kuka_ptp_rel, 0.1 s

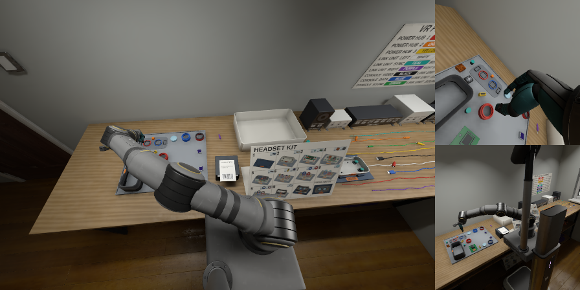R joints -77 56 -36 59 -3 50 61, 441 467 970, 0 0 -100, 100 2 0, 15, tips 12 20 105, 13 59 105, 6 36 62. Torso joints 576. Base. Head -5 55. Camera 11 154 1537, 57 -5 -82, -9 -100 0

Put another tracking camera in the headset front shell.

PTP_REL {A1 0.35, A2 3.34, A3 0.37, A4 -0.73, A5 0.12, A6 -2.13, A7 1.64}
GRIP(14.4)
